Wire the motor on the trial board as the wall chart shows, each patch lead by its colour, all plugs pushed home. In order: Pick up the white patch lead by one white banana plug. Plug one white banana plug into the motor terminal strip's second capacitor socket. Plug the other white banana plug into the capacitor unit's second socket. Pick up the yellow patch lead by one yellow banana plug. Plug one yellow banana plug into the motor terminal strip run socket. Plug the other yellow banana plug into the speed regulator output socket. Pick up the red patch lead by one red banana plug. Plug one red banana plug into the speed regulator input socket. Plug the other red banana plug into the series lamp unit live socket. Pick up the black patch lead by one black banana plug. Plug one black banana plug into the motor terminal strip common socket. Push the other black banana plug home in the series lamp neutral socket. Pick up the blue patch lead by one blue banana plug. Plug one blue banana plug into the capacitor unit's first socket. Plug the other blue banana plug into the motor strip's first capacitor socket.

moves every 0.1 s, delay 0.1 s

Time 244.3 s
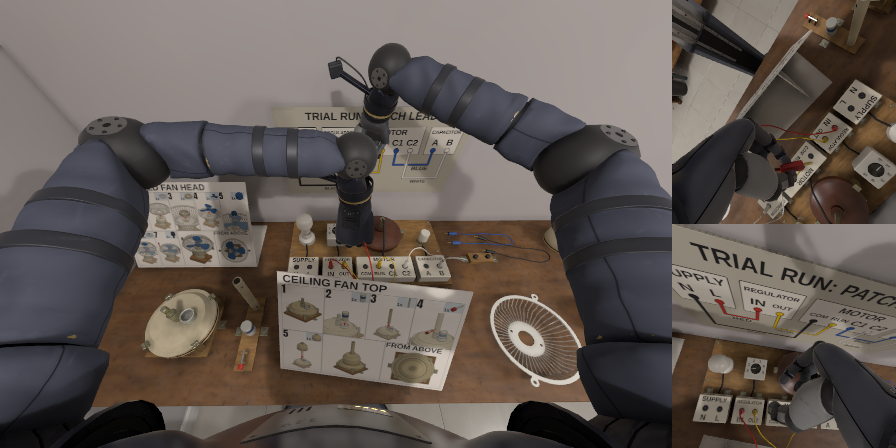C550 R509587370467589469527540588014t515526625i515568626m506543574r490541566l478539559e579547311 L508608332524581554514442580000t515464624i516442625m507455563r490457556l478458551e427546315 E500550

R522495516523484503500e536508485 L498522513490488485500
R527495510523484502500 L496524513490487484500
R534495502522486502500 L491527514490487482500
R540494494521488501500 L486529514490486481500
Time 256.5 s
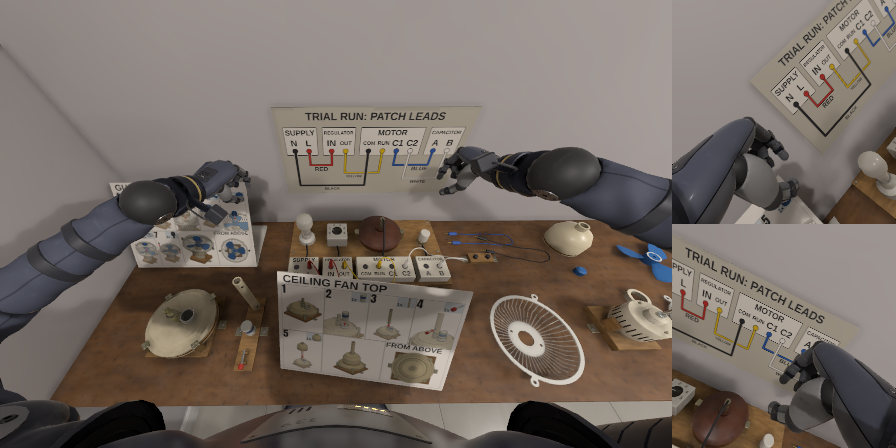C550 R560587351474592530501469595014t515526625i515568626m506543574r490541566l478539559e632556258 L438597356512589544471546416014t515474624i515433625m506456574r490460566l478461560e368583260 E500550

L492479492489487486500
L494484493490490488500
L496489495492492491500
L497494497495495495500
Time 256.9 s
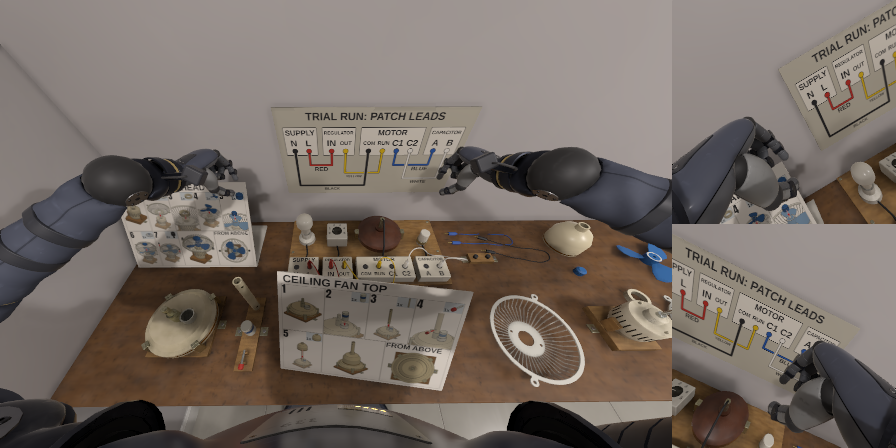C550 R560587351474592530501469595014t515526625i515568626m506543574r490541566l478539559e632556258 L435589352524592532495534406014t515474624i515433625m506456574r490460566l478461560e367580261 E500550

L499497499498498498500
hold
hold
B498500498
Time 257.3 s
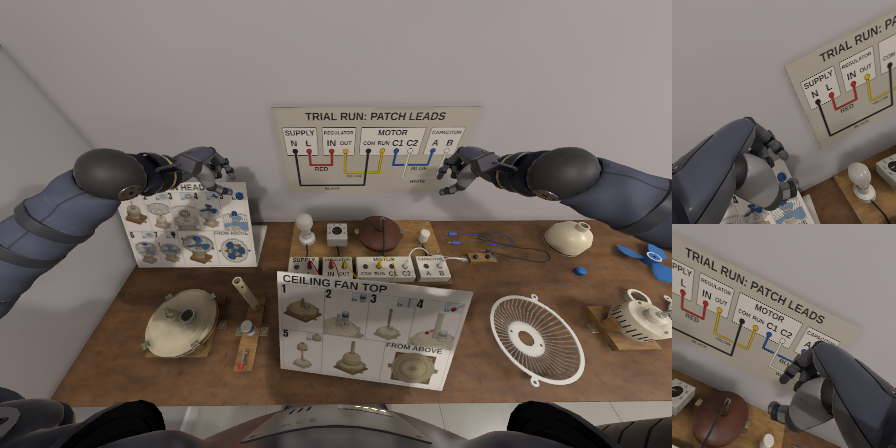C550 R560587351474592530501469595014t515526625i515568626m506543574r490541566l478539559e632556258 L435588352526592530499531405014t515474624i515433625m506456574r490460566l478461560e367580261 E500550

B489500489
B476501476
R502498495 L502497495 B464501463
B454502453
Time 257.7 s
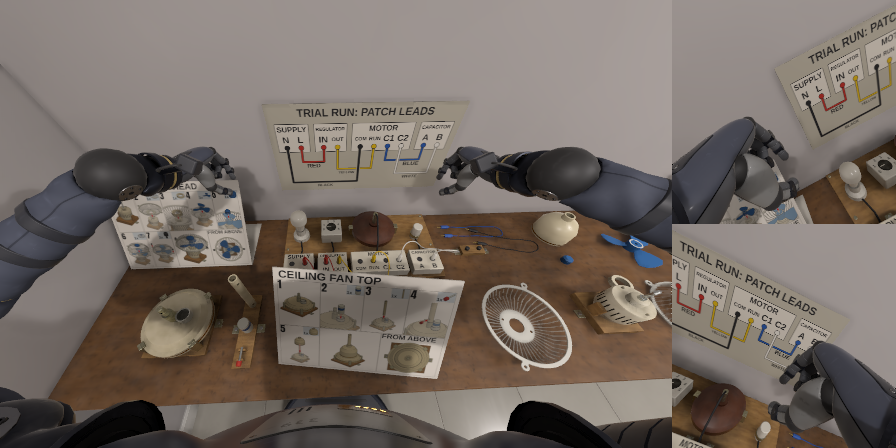C551 R560588350474592529501470595014t515526625i515568626m506543574r490541566l478539559e632556260 L435588351526592530499531405014t515474624i515433625m506456574r490460566l478461560e367579259 E500550

R502497494 L502497495 B445503445
B440503439
R499499499 B438503439
B438504439
